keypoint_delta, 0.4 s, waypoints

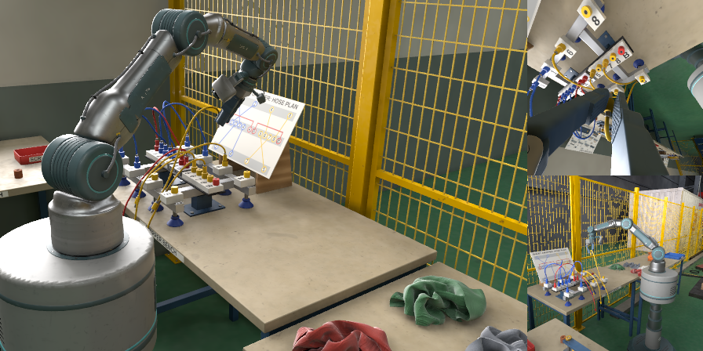R -119 419 1647, -49 87 8, -31 -8 -95, 11. Base. Camera 1599, 1 34 94, 100 -4 0

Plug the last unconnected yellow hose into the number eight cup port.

R567589547499499493504501514 B500500500
